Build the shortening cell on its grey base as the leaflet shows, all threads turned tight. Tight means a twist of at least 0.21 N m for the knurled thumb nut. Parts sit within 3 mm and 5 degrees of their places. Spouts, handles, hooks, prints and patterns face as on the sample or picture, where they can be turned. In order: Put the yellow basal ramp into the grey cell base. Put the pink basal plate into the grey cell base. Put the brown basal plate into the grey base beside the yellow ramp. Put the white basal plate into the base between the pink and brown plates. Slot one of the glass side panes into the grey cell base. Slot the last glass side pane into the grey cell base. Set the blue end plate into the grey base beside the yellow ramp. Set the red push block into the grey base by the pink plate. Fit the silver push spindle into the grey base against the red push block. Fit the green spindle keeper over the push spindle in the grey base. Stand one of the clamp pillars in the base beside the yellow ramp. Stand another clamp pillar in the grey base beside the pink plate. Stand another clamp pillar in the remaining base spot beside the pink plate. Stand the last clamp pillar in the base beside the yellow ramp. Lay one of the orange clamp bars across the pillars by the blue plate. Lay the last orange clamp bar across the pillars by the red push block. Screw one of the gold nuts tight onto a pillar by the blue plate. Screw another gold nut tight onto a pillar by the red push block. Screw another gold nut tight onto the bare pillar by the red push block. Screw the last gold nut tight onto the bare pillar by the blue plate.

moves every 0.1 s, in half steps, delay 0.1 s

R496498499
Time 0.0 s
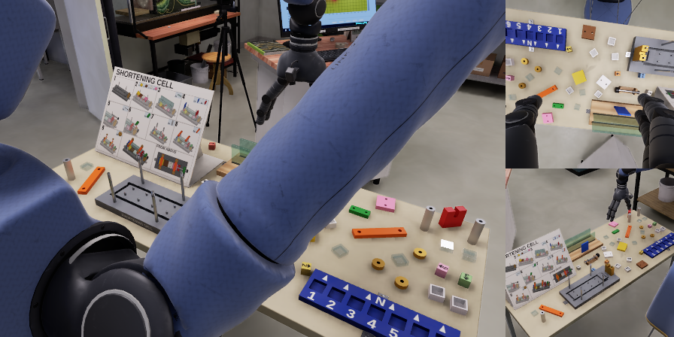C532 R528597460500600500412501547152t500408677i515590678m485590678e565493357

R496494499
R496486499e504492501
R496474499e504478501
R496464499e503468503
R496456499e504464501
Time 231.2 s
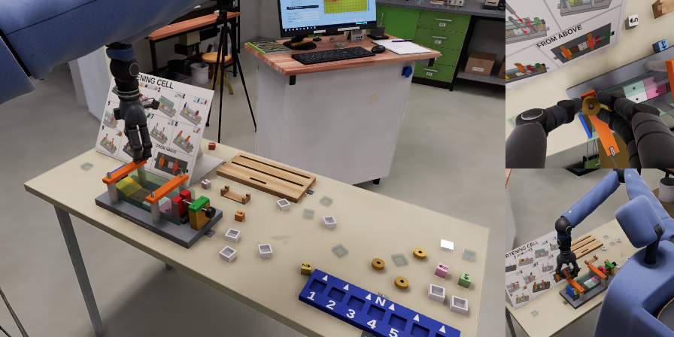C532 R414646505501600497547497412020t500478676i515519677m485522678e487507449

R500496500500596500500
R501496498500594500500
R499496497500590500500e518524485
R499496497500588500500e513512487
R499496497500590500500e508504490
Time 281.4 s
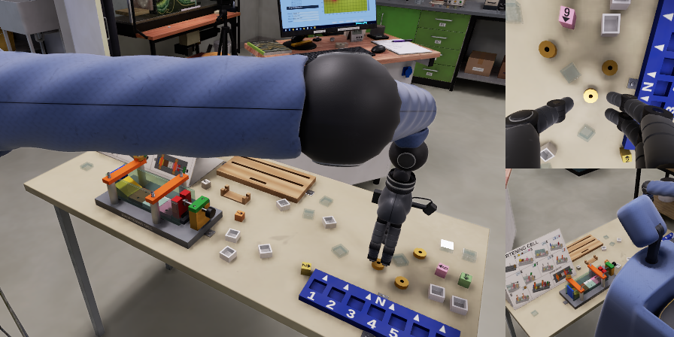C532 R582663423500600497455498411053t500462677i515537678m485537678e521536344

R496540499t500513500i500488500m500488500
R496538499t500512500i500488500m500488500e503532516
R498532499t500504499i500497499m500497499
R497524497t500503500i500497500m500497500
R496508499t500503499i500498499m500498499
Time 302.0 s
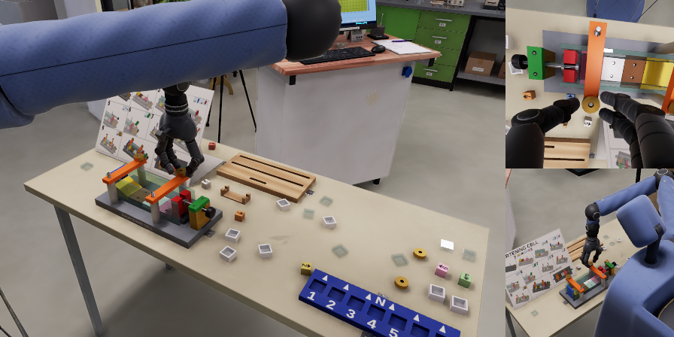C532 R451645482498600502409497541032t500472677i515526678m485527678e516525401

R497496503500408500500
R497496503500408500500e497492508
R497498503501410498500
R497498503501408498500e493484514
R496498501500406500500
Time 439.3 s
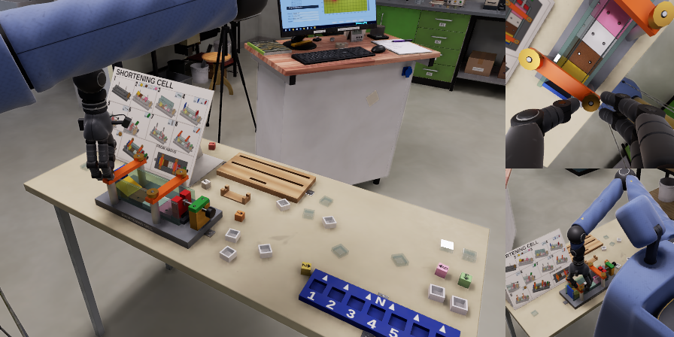C532 R399645480500600496514496401032t500472676i515527678m485527678e491520448

R495498496501404498500
R497498497500404500500e498490499
R497498497500404500500
R497498497500406500500
R497498497500404500500e504494495
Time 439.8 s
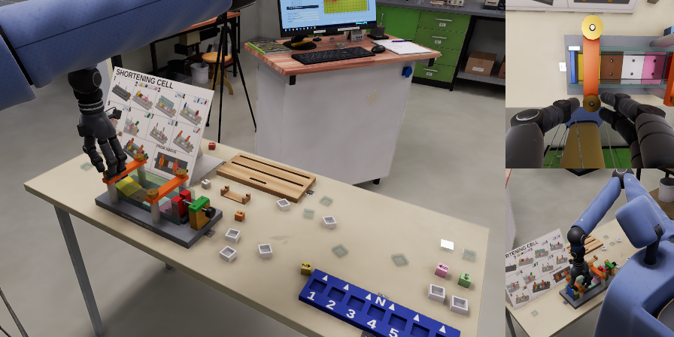C532 R398645480503600498587496451032t500472676i515527678m485527678e488516451

R497498497500404500500
R497498497500402500500e505490491
R497498497500404500500
R499498497500406500500
R499498497500408500500
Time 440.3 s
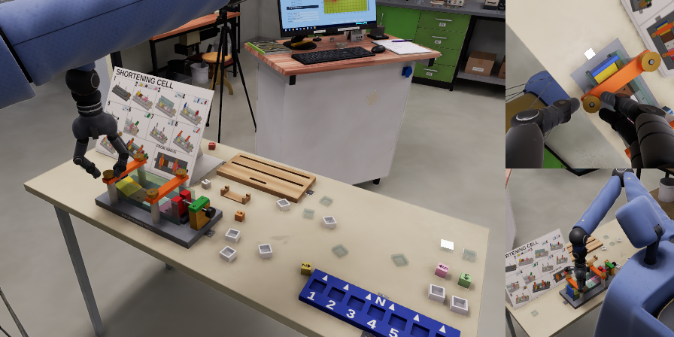C532 R398645480504600501592496540032t500472676i515527678m485527678e488514450

R499500497500414500500e511498487
R499502497500420500500
R498500499500444500500
R498500499
R498498499
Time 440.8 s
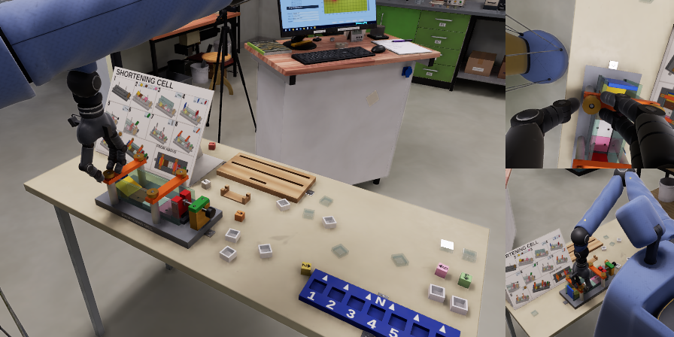C532 R399646479502600503540497592032t500472676i515527678m485527678e489514448

hold
Rt500501500i500499500m500499500
Rt500504500i500495500m500495500
R498498499500502500500
R498498499500504500500t500504500i500495500m500495500
R498498499501506498500t500504500i500496500m500496500
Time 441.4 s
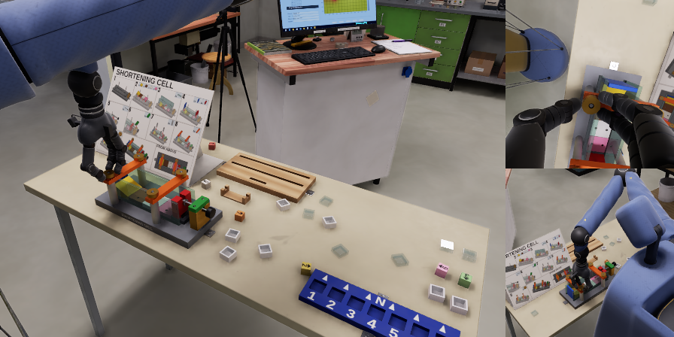C532 R399646479502600503540497592025t500475676i515523678m485523678e490514448

R496498499501508498500t500503499i500498499m500497499
R496498499500512500500t500508497i500494498m500494498
R496498499500528500500t500513495i500490496m500490496
R496498499500546500500e500502500
R496498501500566500500t500513495i500489496m500489496
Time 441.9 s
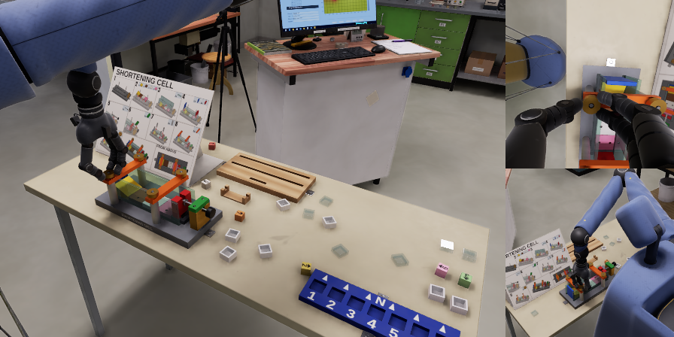C532 R399646479503600503556496583021t500478676i515521678m485521678e489514449

R496496501500582500500i500489497
R496496501500590500500e499508502
R496496501500592500500
R496496501500594500500e503508499
R496498501500594500500
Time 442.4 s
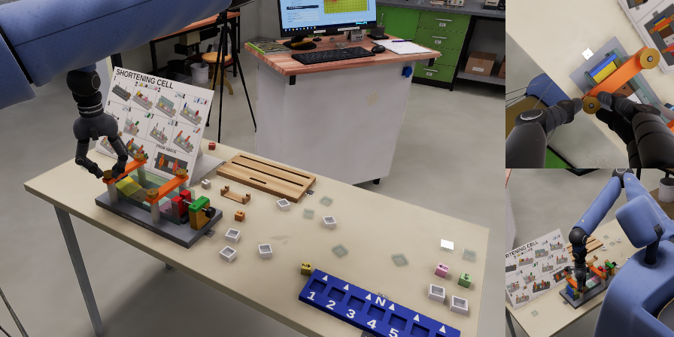C532 R398646480504600500598496518021t500478676i515521678m485521678e488515450

R496496501500596500500
R496496499500594500500e506508494
R496498499500596500500
R496496499500594500500
R498496499500596500500e510514489
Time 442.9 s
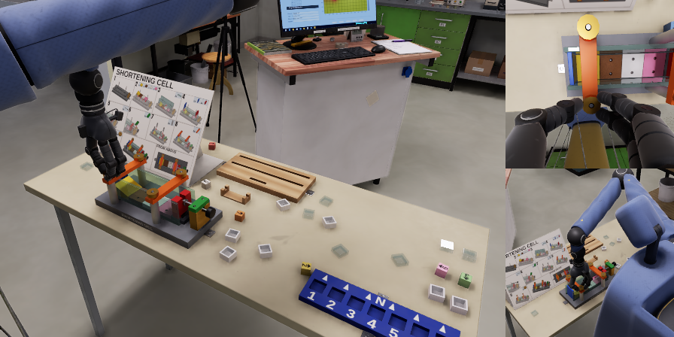C532 R399646480503600498575496433021t500478676i515521678m485521677e489518450

R498498499500600500500
R498498499500600500500
R498496499500598500500e517514482
R496496499500596500500
R496498499500594500500e517514482
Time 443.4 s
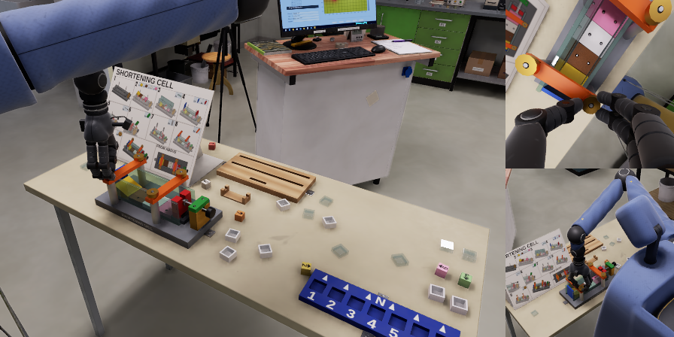C532 R399646481500600496490497401020t500478676i515521678m485521677e492521448

R496496499500594500500
R496496499500594500500
R496498499502594501500e515514482
R496496499502594501500
R496496499500596500500
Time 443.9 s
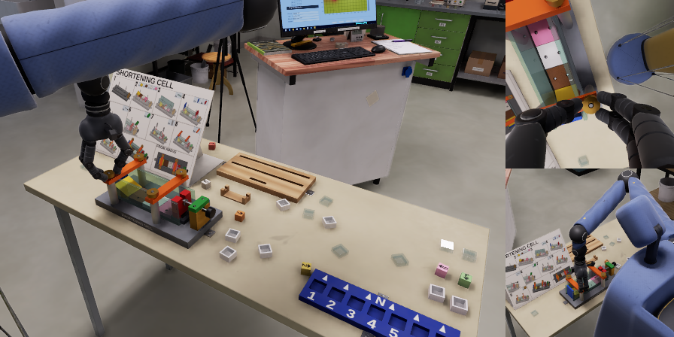C532 R400646480498600498416497446020t500477676i515521678m485520677e495525444

R496498499500592500500e511510487
R496498499500590500500
R496496499500590500500
R496496499500592500500e508508490
R496498499502590501500
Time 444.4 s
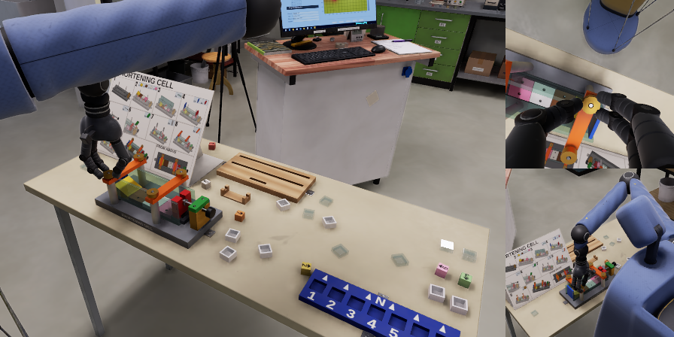C532 R400646480497600501405497531020t500477676i515520678m485520677e497528443

R494496498503590499500e503496497
R494496498500588500500e490464505
R494498498500588500500e489466507
R494496498500588500500
R496496499500576500500
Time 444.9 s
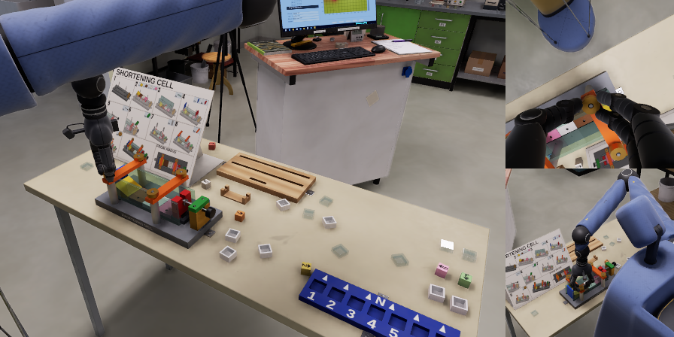C532 R399646479500600503461497592020t500477676i515520678m485520677e495523444

R496498499500548500500e505520498
R496496499500524500500
R498496499500516500500
R496498499500516500500
R496496499501518498500
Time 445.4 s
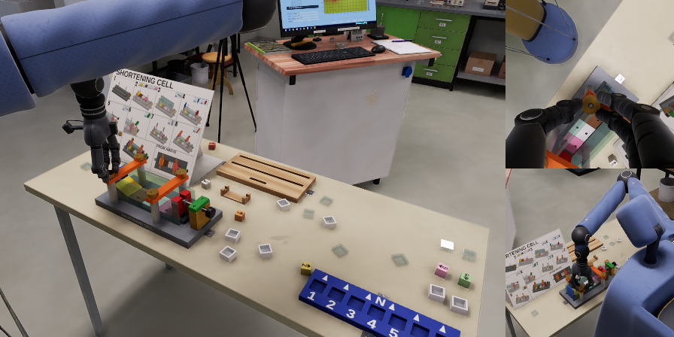C532 R399646479500600503496497600020t500477676i515520678m485520677e495525445

R496496499501518498500
R496498499500516500500e512532489
R496496499500516500500e523586482
R498496499500514500500e520586484
hold
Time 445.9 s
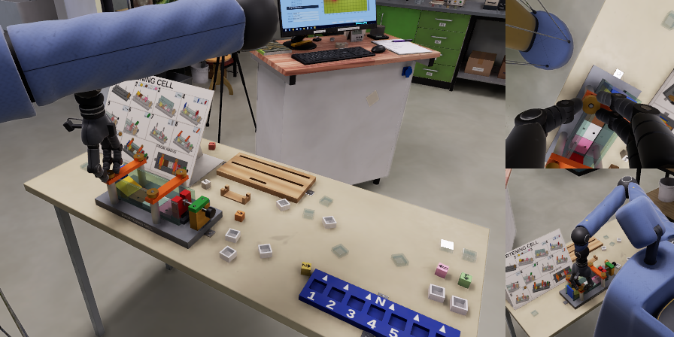C532 R399646479501600503512497599020t500477676i515520678m485521677e496534444

hold
hold
R498496499501496498500t500509497i500493497m500494498
R496496499500490500500t500503499i500498499m500498499e502482494
R496496499500472500500t500499500i500501500m500501500e499448496
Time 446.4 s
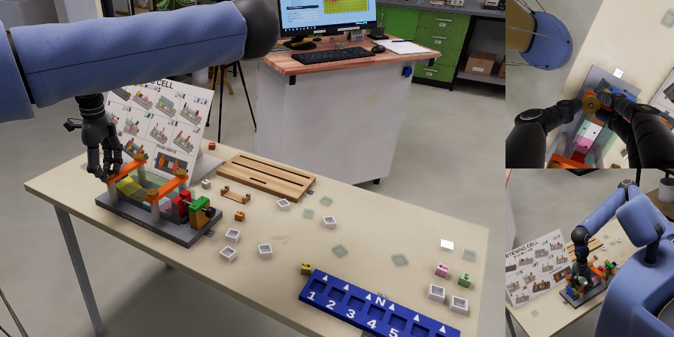C532 R399646479501600503512497599021t500477676i515521678m485520677e497538444

R498494499500452500500t500498500i500502500m500502500e492432497
R498492499500432500500t500496500i500503500m500503500e502454488
R498494499500416500500t500497500m500503500e510484482
R500496500500410500500
R502496501500408500500t500501500i500502500m500502500
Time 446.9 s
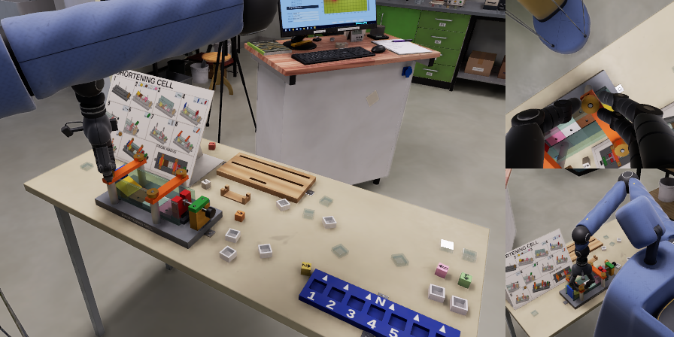C532 R399645479499600503454497589028t500473676i515524678m485524678e496526444

R500498500500410500500t500500501i500502500m500502500e506498487
R497498501500410500500t500499500i500502500
R497498503500408500500
R497498503500408500500t500499500e499494497
R497498501501408498500m500501500
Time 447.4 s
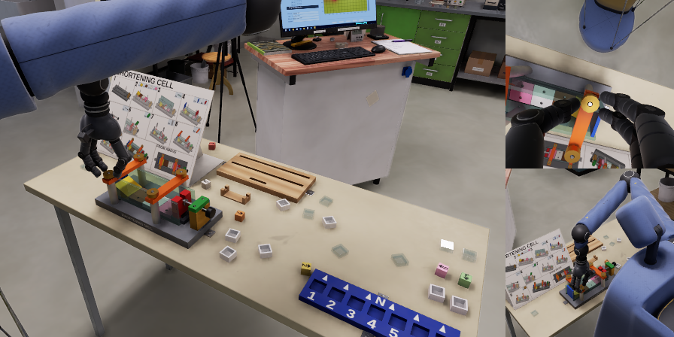C532 R399645480497600501402497521031t500472676i515526678m485526678e497526442

R496496501501408498500
R496498501500408500500e497494501
R496498501500410500500
R496498501500406500500
R496498501500404500500e494488504
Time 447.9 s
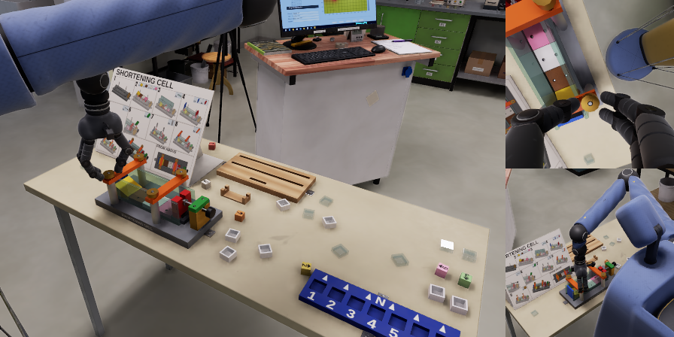C532 R399645480497600498421497438032t500472676i515527678m485527678e495522444

R496498501501404498500
R494496500501406498500
R494496500500404500500e494490506
R496498499500404500500
R496498499500402500500
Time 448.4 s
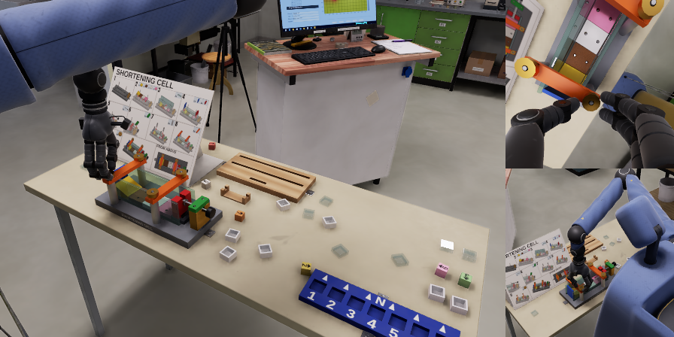C532 R399645481500600497501497400032t500472676i515527678m485527678e492519447

R494498498500404500500e492486506
R495498496500406500500
R495496496501404498500
R494498498501406498500e496494505
R496498499500404500500
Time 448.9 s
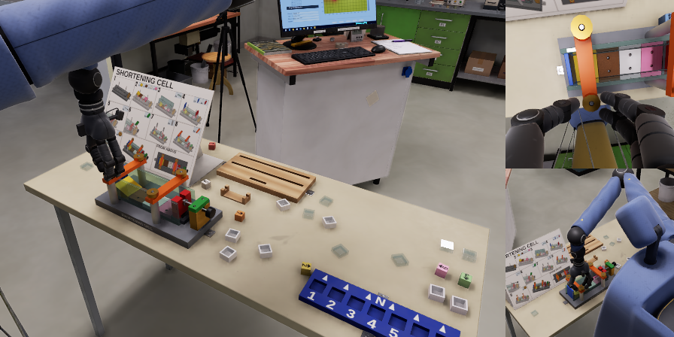C532 R398645480503600498580496441032t500472676i515527678m485527678e488516450

R497498497500404500500e501494496
R498498495500404500500
R498498495500404500500e503492492
R499498497500406500500
R498498499500406500500
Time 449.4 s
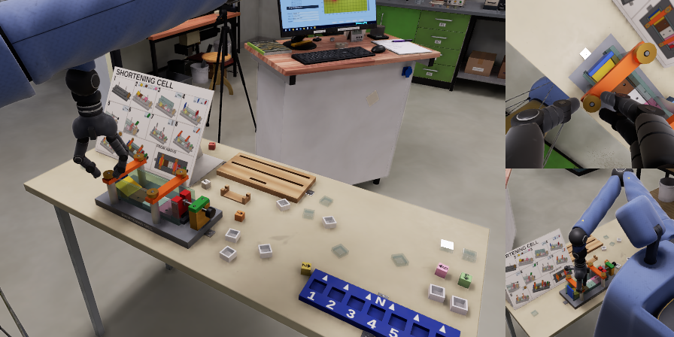C532 R398645479504600501596496528032t500472676i515527678m485527678e487513451

R499498497500408500500e508498488
R499500497500410500500
R499502497500418500500e508498488
R499502497500440500500
R496498499500470500500
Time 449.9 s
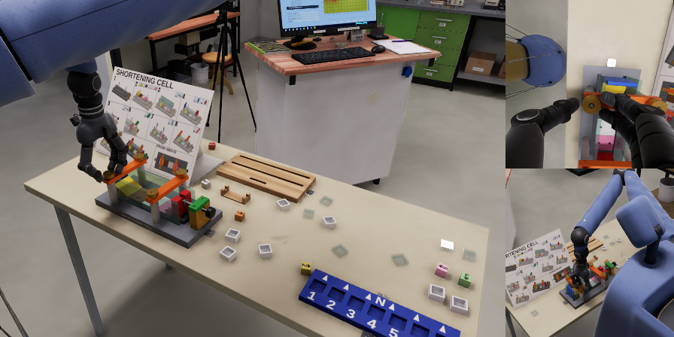C532 R399646479502600503545497589032t500472676i515527678m485527678e488512449

R496498499
hold
hold
R498498499500504500500t500508500i500495500m500492500
Rt500510500m500490500
R498498499501504498500t500504500i500495500m500496500
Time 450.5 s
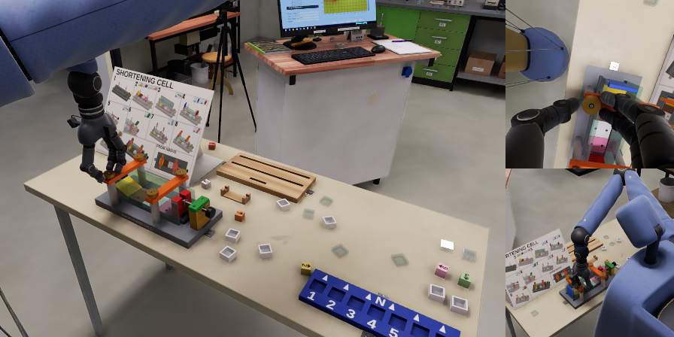C532 R399646479502600503539497592030t500473676i515526678m485526678e489511449

R496498499501506498500t500499500i500495500m500502500
R496498499500510500500i500495500
R496498499500516500500t500506498i500497499m500495498
R496498499500532500500t500515495i500491496m500487496
R496498501500552500500t500516494i500490495m500486496
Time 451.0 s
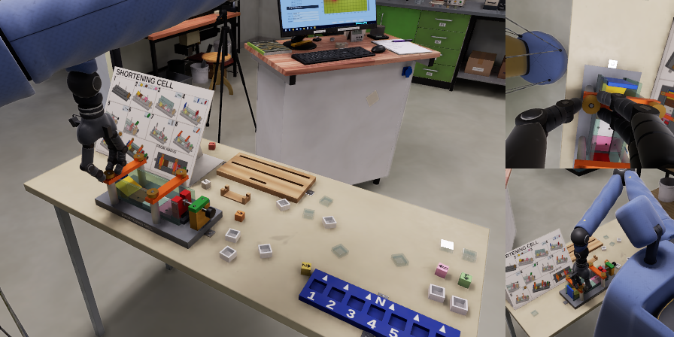C532 R399646479502600503547497588022t500477676i515520678m485524678e488512449

R496498501500572500500t500516494i500488495m500487496e499506502
R496496501500586500500t500518492i500486495m500485495
R496496501500590500500t500521491i500484494m500483494
R497498501500592500500t500523489i500482493m500482493e500508500
R497496501500592500500t500523490m500481493
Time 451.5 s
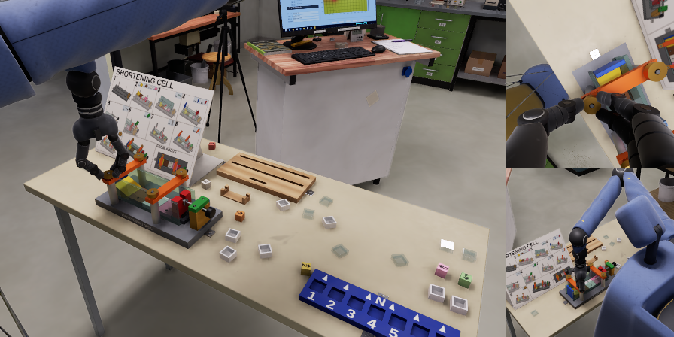C532 R398646480503600501593497537018t500480676i515520677m485521677e488514450

R497496501501596498500
R498496499501598498500e505514498
R498496499500596500500
R498496499500596500500e512512489
R498496499500596500500
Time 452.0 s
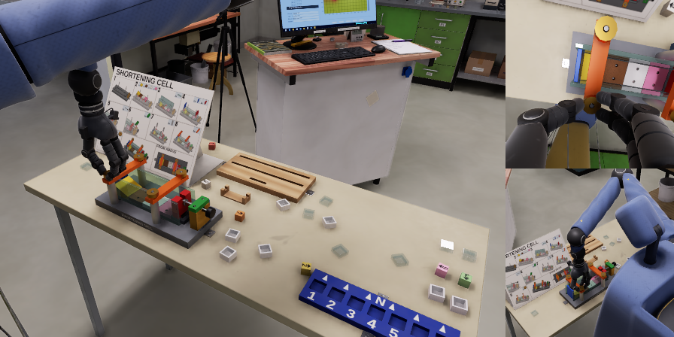C532 R398646480503600498586496450017t500480676i515519677m485520677e488516451

R498496499500596500500e513508486
R499496497500598500500
R497496497500598500500
R497496497500596500500e513516486
R497496497500598500500
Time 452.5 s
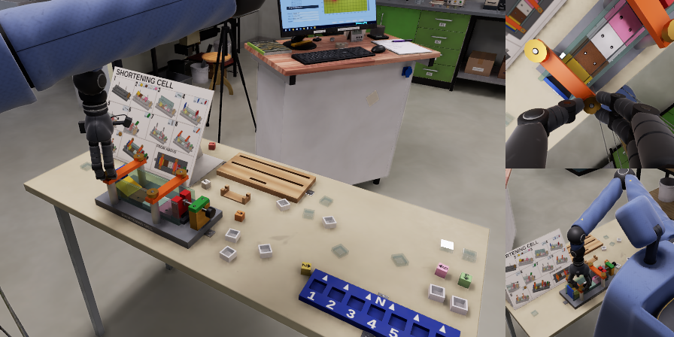C532 R399646481500600497512497401017t500480676i515519677m485520677e491519448

R497496497500598500500
R497496497500596500500e515514482
R497496497500596500500
R494496498500594500500
R494496498500594500500e510512489
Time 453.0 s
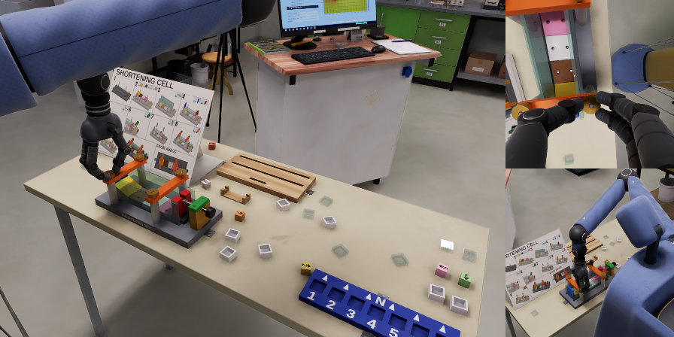C532 R400647480498600498428497431017t500480676i515519677m485520677e495523444

R494496498500594500500
R494496498500594500500e510510489
R494496498500592500500
R494496498500594500500e510510489
R494496498502592501500
